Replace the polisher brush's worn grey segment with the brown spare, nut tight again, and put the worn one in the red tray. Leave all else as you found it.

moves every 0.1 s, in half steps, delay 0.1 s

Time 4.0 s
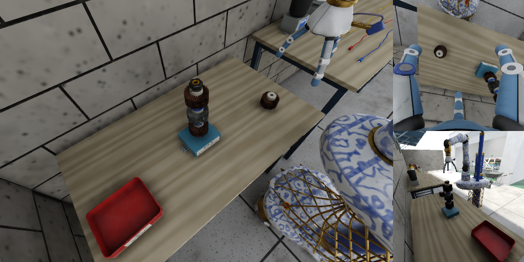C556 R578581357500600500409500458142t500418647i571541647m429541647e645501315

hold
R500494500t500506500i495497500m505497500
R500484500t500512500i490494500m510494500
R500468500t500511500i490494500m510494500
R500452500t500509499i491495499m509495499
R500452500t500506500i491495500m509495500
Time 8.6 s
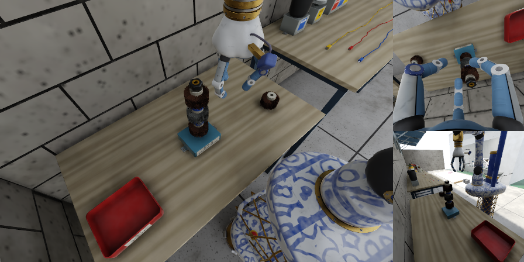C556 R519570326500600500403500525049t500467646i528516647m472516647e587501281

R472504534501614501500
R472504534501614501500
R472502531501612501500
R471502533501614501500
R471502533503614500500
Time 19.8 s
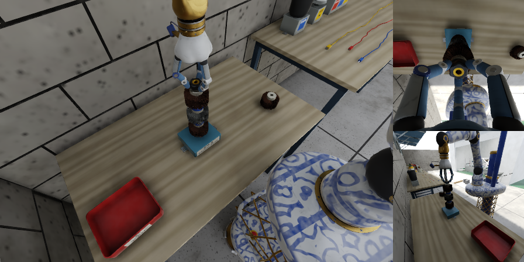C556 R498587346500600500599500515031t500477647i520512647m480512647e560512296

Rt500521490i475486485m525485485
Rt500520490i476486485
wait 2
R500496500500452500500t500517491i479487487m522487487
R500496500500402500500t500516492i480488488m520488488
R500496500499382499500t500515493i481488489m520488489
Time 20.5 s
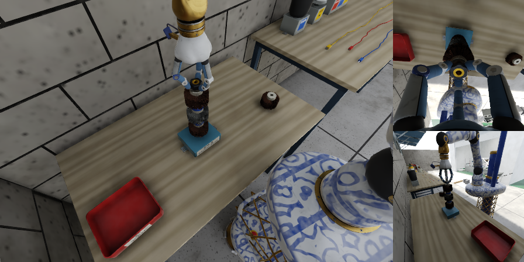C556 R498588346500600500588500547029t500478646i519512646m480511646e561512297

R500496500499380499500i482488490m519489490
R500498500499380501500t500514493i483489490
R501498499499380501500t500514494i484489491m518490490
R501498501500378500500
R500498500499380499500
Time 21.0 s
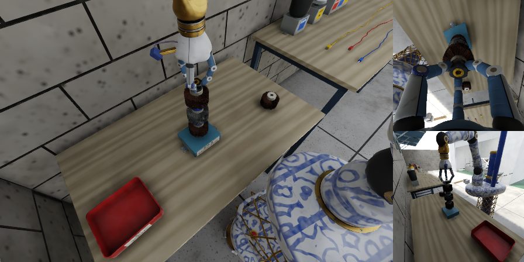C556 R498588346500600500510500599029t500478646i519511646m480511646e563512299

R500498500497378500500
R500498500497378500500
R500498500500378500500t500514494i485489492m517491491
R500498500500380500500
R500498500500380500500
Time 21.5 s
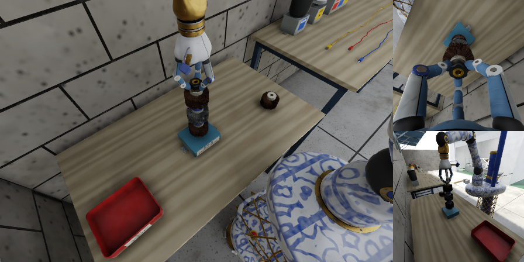C556 R498587346500600500416500555029t500477646i519511646m480511646e565512303

R500498500497378500500
R500498500499378499500
R500498500500380500500
R500498500500380500500m516491492
R500498500499380501500
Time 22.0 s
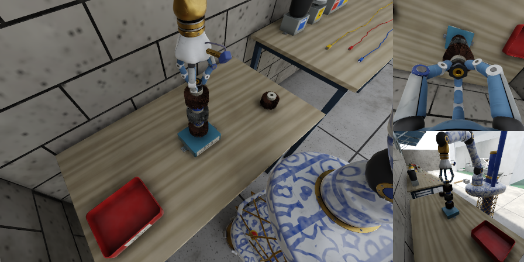C556 R498587346500600500413500451029t500477646i520511646m480511646e567512306

R500498500497380500500
R500498500500378500500
R500498500500378500500
R500498500500382500500
R500498500500380500500
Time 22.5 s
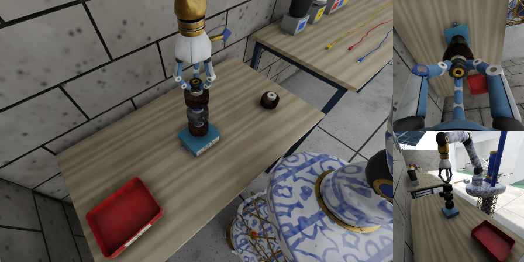C556 R498587346500600500504500400029t500477646i520511646m480511646e570513311

R500498500499388501500t500511496i487492494m512492494
R500498500499428501500t500504498i496497498m504497498
R500498500500472500500t500499500i501500500m499500500
Rt500498500i501500500m499501500
Rt500498500i502500500m499501500
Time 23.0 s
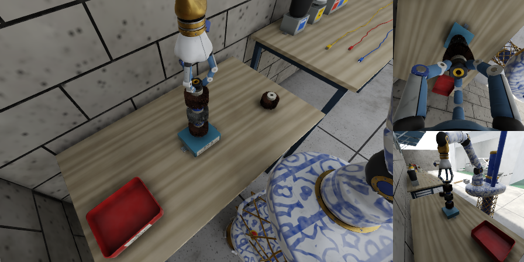C556 R498587346500600500563500423032t500476646i521512646m479512646e572515314

Rt500498500i502500500m499501500
Rt500495500i505502500m496503500
Rt500495500i505503500m496503500
hold
Rm498501500
R500500500500508500500t500499500
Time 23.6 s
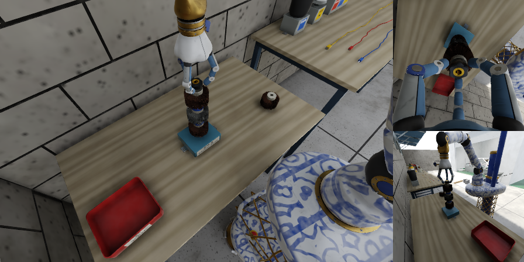C556 R498587346500600500563500422044t500470646i527515646m475515646e572515314

R500500500500548500500
R500498500500592500500
R500498500500616500500
R500500500500620500500
R500500500501618499500
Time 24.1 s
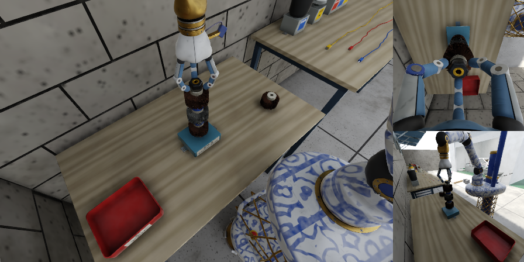C556 R498587346500600500491500400045t500469646i527515646m474515646e570513310

R500498500501620499500
R500500500500622500500
R500500500500618500500
R501500501501620499500
R500498500501620499500
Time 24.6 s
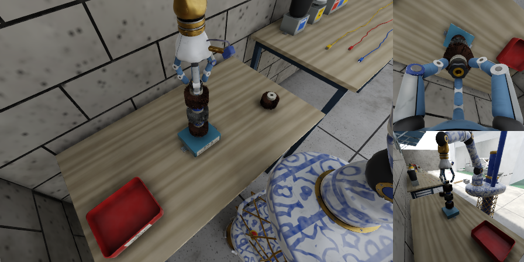C556 R498587346500600500412500452045t500469646i527515646m474515646e568513307

R500500500501620501500
R501500499501622501500
R501500499500620500500
R500498500500618500500
R499500501500618500500
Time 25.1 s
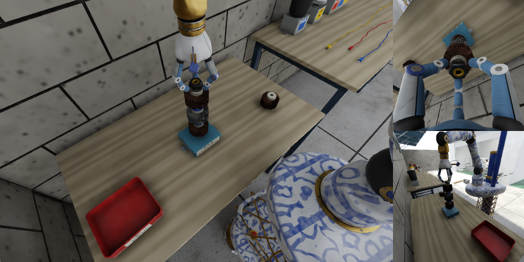C556 R498587346500600500417500556045t500469646i527515646m474515646e565512303

R500500500501620499500
R500500500501620499500
R501498501501622501500
R503498500501620501500
R501500499500618500500
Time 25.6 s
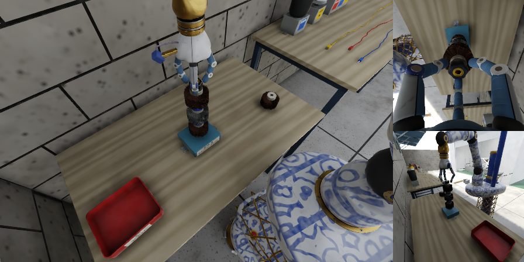C556 R498587347500600500512500599045t500469646i527515646m474515646e563512300

R499500499500620500500
R499500501501620499500
R500498500501620499500
R500500500503612500500t500502500i498499500m502499500
R501500499501574501500t500508500i493496500m507496500
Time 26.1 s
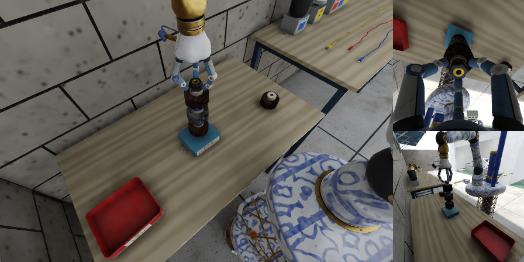C556 R498587347500600500593500536045t500469646i527515646m474515646e560512297

Rt500511500i490495500m510495500
R500500500500504500500t500508500i493496500m507496500
Rt500503499i495497498m505497498
R501500501t500508496i489493494m511493494
Rt500513493i482489490m518489490
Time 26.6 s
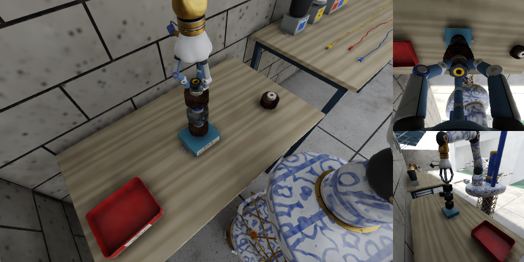C556 R498587346500600500599500515031t500477647i521512647m480512647e560512295

Rt500514493
Rt500513494i483491491
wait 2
R500498500500452500500
R500498500500402500500
R500498500500380500500
R500498500500382500500i485490492m518491491
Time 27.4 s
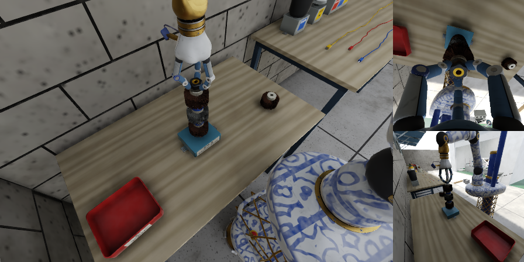C556 R498587346500600500588500548029t500477646i519512646m480510646e561512296

R500498500497382500500
R500498500497380500500
R500498500500378500500
R500498500500378500500
R500498500497380500500
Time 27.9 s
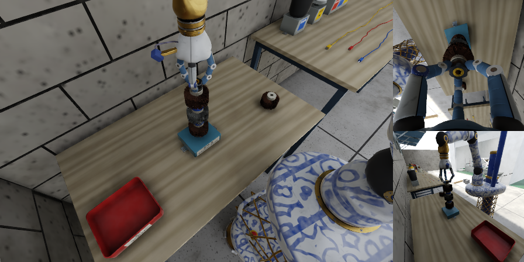C556 R498587346500600500499500600029t500477646i520511646m480511646e563512300

R500498500497380500500
R500498500500378500500
R500498500500380500500
R500498500499382499500
R500498500497380500500
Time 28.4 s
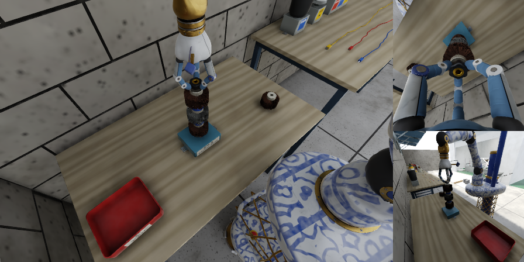C556 R498587347500600500406500535029t500477646i520511646m480511646e566512304

R500498500499380501500
R500498500500380500500
R500498500500380500500
R500498500499382499500
R500498500499380499500
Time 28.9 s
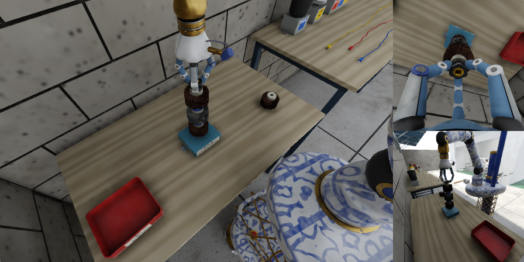C556 R498587346500600500426500433029t500477646i520511646m481511646e568513308

R500498500500380500500
R500498500499378501500
R500498500500378500500
R500498500500380500500i485489492
R500498500500390500500t500510496i488492494m513493493
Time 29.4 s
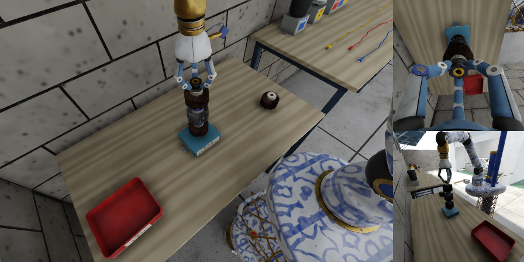C556 R498587346500600500515500401029t500477646i520511646m481511646e570514311

R500498500500428500500t500503499i496497498m505497498
R500498500500472500500t500499500i500501500m499500500
Ri501501500m499500500
Rt500498500i501501500m499501500
Rt500498500i502501500m498501500
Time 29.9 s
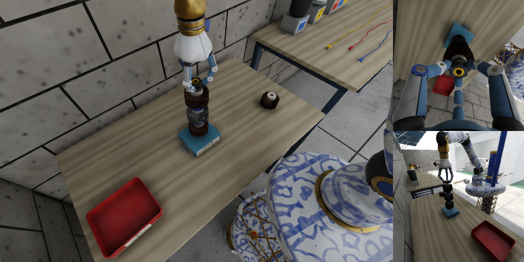C556 R498587346500600500563500422034t500475646i522513646m479512646e572515314

Rt500495500i504502500m495503500
Ri504502500m495503500
Rt500496500
Ri502501500
R500500500500508500500
R500500500500548500500
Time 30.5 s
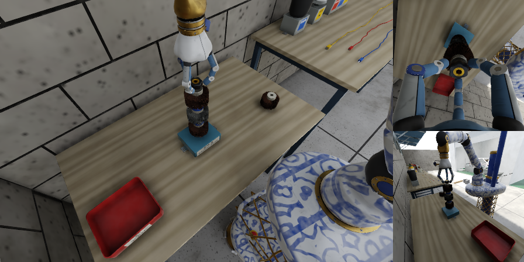C556 R498587346500600500563500422044t500470646i526515646m474515646e572514314

R500500500500592500500
R501500501500614500500
R500500500500620500500
R500498500500620500500
R500498500501622499500
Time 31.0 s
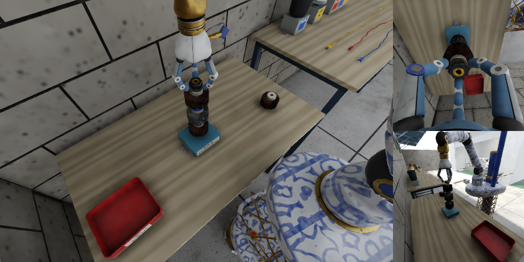C556 R498587346500600500480500402045t500470646i526515646m474515646e569513309

R500500500501620499500
R500500500500620500500
R501500499500618500500
R501500499500618500500
R500500500501620499500
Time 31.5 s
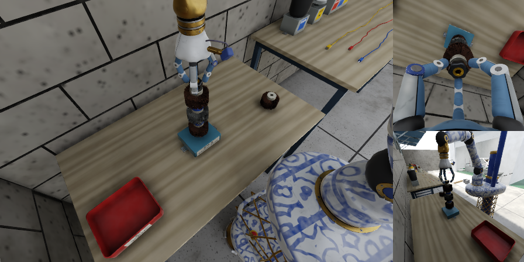C556 R498587346500600500404500472045t500470646i526515646m474515646e567512305

R501498501501622499500
R500498500500620500500
R500500500501622501500
R500500500503618500500
R500500500501620499500
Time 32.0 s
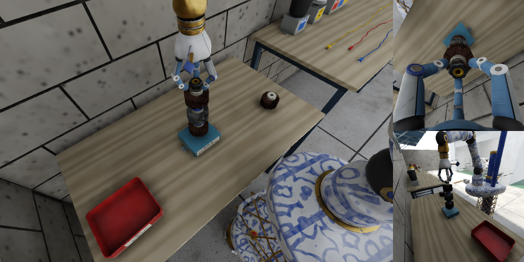C556 R498587346500600500424500565045t500470646i526515646m474515646e565512302

R500498500500620500500
R500500500500620500500
R501500499501620501500
R500500500503618500500
R500498500500620500500
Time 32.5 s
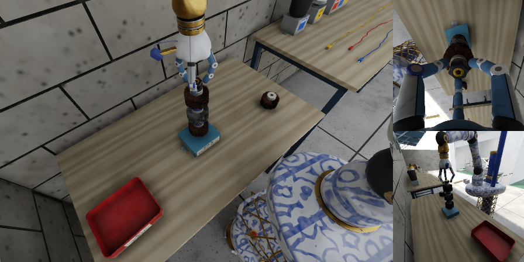C556 R498587346500600500522500597045t500470646i526515646m474515646e562512299

R500498500500620500500
R501500499500622500500
R501500499503610500500t500502500i498499500m502499500
R500500500501570499500t500507500i493496500m507496500
R500500500500528500500t500511500i490494500m510494500
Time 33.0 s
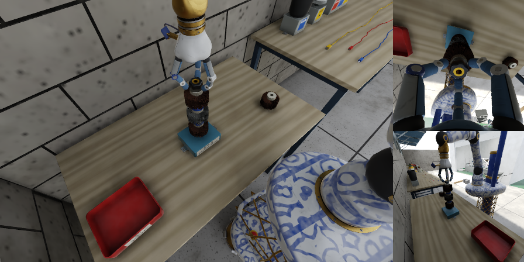C556 R498587346500600500596500528045t500470646i526515646m474515646e560512296

Rt500508500i493496500m507496500
Rt500502499i496498498m504498498
R500500500t500506496i489494494m510494494
Rt500512493i482490489m517491490
Rt500508496i488493494m511494494
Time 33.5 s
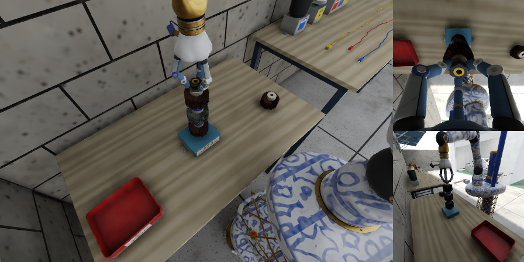C556 R498587346500600500599500516031t500477646i521512646m480511646e560512295

Rt500507497m511495495
Ri489494495
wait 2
R500498500500452500500
R500498500500404500500
R500496500500382500500t500508497i489492495m512494495
R500498500500380500500t500509496i487491493m514493493
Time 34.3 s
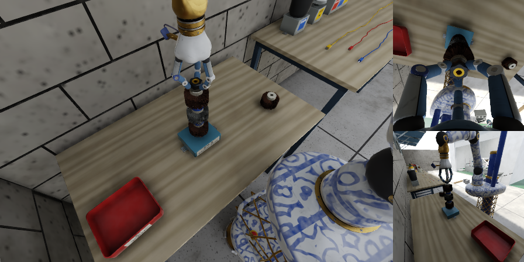C556 R498587346500600500588500547030t500477645i520512646m480511646e561512296

R500498500499380501500t500511495i485490492m516492492
R500498500497380500500i484490492m517492492
R500498500499378499500
R499498499500378500500
R500498500499378501500i485490492
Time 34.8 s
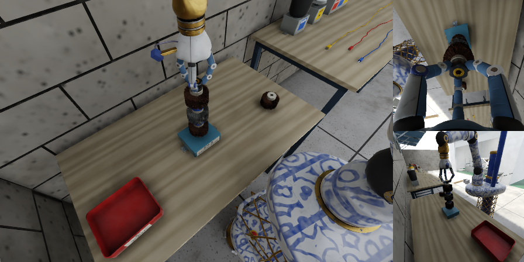C556 R498587346500600500500500600029t500477645i520512645m480511646e563512300

R500498500497380500500
R499498499499380499500
R499498499500380500500
R499498499499380501500
R499498499497380500500
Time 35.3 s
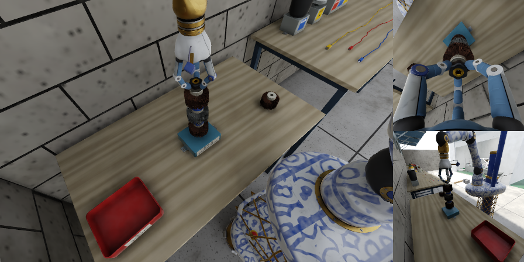C556 R498587346500600501411500545029t500477645i520511645m480510645e565512303

R500498500499378499500
R501498499500380500500
R501498499500380500500
R501498499499380499500
R499498499499380499500
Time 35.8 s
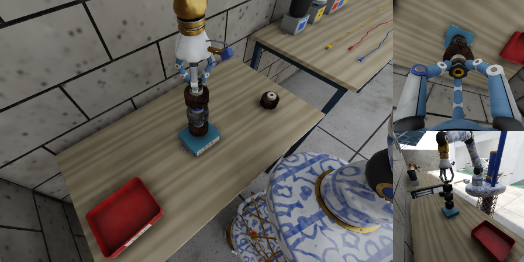C556 R498587346500600500419500442029t500477645i520511645m480510645e568512307

R500498500499378501500
R500498500499380501500
R500498500500380500500
R500498500500380500500
R500498500500386500500t500509496i488493494m512495494
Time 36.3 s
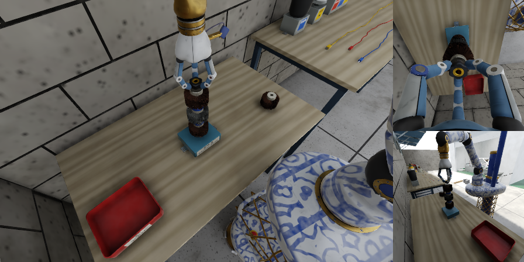C556 R498587346500600500514500401029t500477645i520511645m481510645e570514311

R500498500500426500500t500503499i496497498m504498498
Rt500499500i501500500m499500500
Rt500498500i501500500m499500500
Rt500498500i501500500m499501500
Rt500498500i502501500m498501500
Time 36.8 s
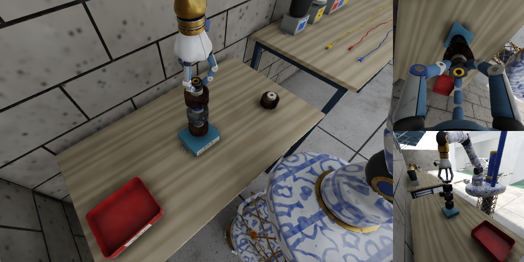C556 R498586346500600500563500422034t500475645i522512646m479511646e572514314

Rt500497500i503501500m497502500
Rt500498500m498501500
Rt500498500i502502500m497502500
Rt500498501i502502501m497502501
R500500500500508500500t500497501
R500500500500548500500m498502501
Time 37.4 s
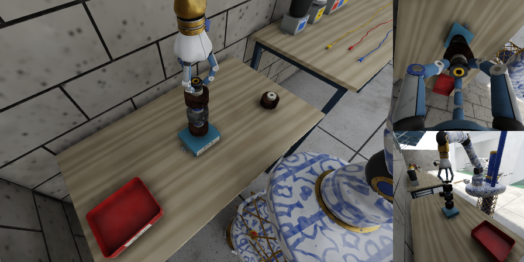C556 R498586346500600500561500421043t500471646i526515647m474514646e572514313

R500498500500592500500i501501500
R500498500500616500500m499501500
R500500500500620500500
R500500500500618500500
R501500499500618500500
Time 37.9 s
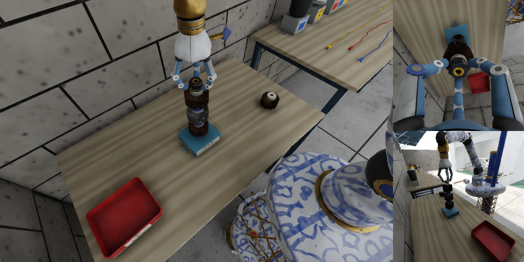C556 R498586346500600500480500402046t500469646i527515647m473515647e570513310

R500500500501618499500
R500498500501620499500
R500498500500620500500
R501500499500620500500
R501500501500622500500
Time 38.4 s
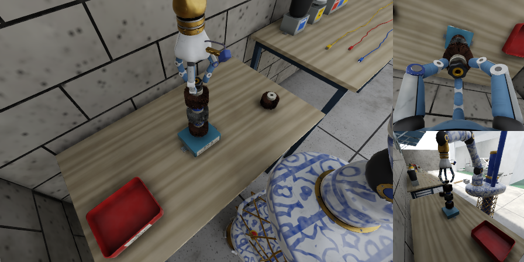C556 R498586346500600500404500472046t500469646i527515647m473515647e567512306

R500500500501620499500
R500498500500620500500
R500500500500618500500
R500500500500618500500
R500500500501620499500
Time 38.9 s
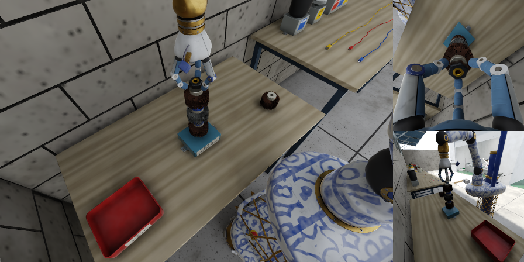C556 R498586346500600500431500572046t500469646i527515647m473515647e565512302

R500498500503622500500
R500500500503620500500
R501500499500620500500
R501500501500622500500
R501498501501620501500
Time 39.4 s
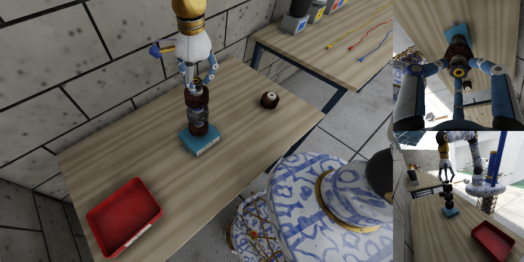C556 R498586346500600500533500594046t500469646i527515647m473515647e562512299

R500498500503620500500
R500500497500620500500
R500500500500612500500t500502500i498499500m503499500
R500500500500570500500t500508500i493496500m508496500
R500500500501528499500t500511500i490494500m511494500
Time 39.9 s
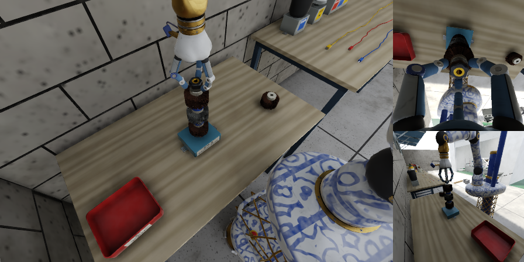C556 R498586346500600500598500518041t500472646i525514647m475514647e560512295

R500500500t500504500i497498499m502498499
R501500501500500500500t500503498i494496497m506496497
Rt500508496i487492493m512493493
R500498500t500514493i481489490m519489490
Ri482490491m518490491
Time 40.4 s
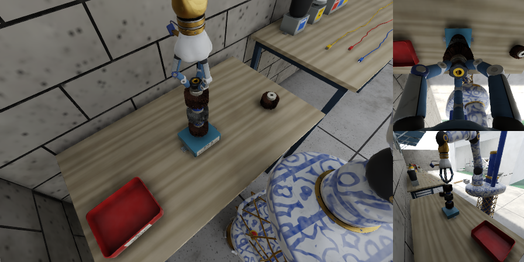C556 R498587346500600500599500515029t500478645i520511646m480511646e560512295

hold
Rt500512495
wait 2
R500498500500452500500
R500498500500402500500
R500496500499380501500
R500498500499382501500
R500498500500380500500
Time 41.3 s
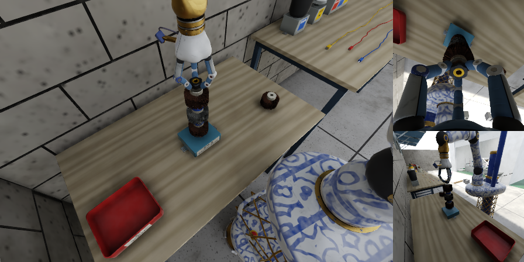C556 R498587346500600500576500565029t500478645i519512646m480511646e561512297

R500498500500380500500
R500498500499378499500
R500498500497382500500i484489492m519492491
R500498500497380500500
R500498500499380501500
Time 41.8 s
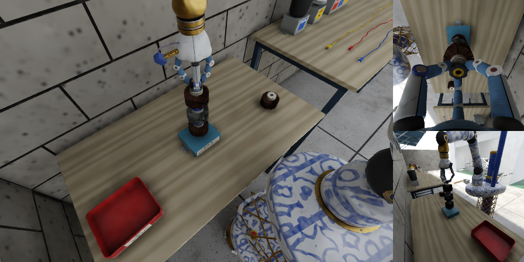C556 R498587346500600500478500597029t500477645i519511646m480510646e563512300

R499498499500380500500
R499498499500378500500
R499498499499378499500
R500498500499380499500
R500498500499382501500
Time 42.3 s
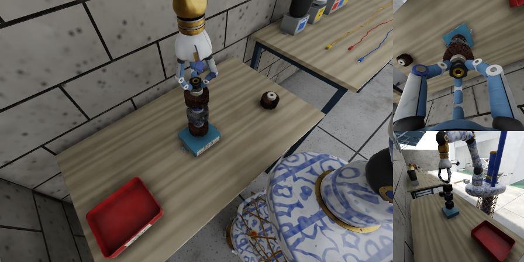C556 R498586346500600500403500524029t500477646i520511646m480511646e566512304

R500498497499380501500
R500498497500378500500
R499498499499378499500
R500498500499380499500
R500498500500380500500
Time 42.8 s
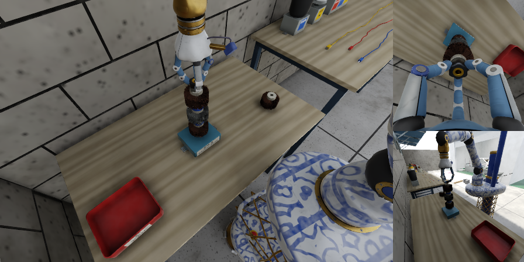C556 R498586346500600500433500426029t500477646i520511646m481510646e568513308

R501498499499378501500
R500498500499380501500t500514494i483491491m517492492
R500500500500382500500
R501500499500388500500
R501500499500428500500
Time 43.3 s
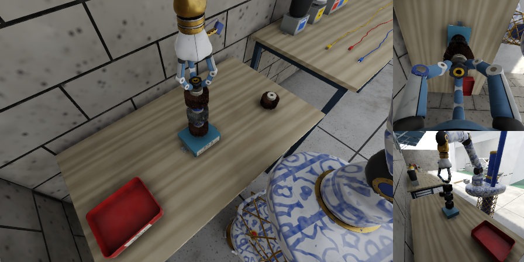C556 R498586346500600500535500406029t500477646i521510646m481511646e571514312

hold
R500498500500496500500
hold
hold
Rt500513494i482491491m516490492
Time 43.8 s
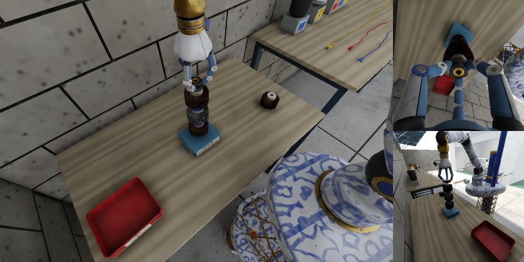C556 R498586346500600500563500422029t500478646i521511646m481511646e571514313

R500496500
R500492500
R500488500
R500490500
R500494500
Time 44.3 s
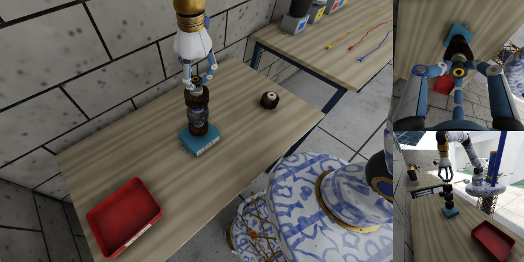C556 R498584346500600500563500422029t500478645i520511646m481511646e572514313

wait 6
R500500500
hold
hold
hold
R501486499
R503472500
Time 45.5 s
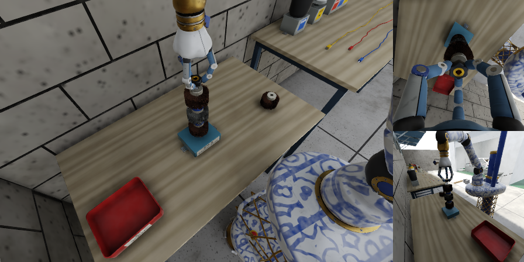C556 R498583346500600500563500422029t500478645i520511646m481511646e572514313

R511464503500504500500
R524468504500514500500
R552484506500538500500
R581502509500562500500
R602518513500578500500
